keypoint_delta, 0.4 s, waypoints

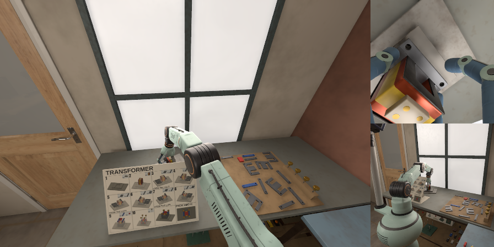R -132 684 570, -20 97 -12, -81 -9 58, 72, tips 0 -56 146, 24 14 143, -37 32 146. Base. Camera 734, 0 53 84, 100 0 0

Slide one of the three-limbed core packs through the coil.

R499499499533505482471497523t500493500i529517503m481502500 B500500500
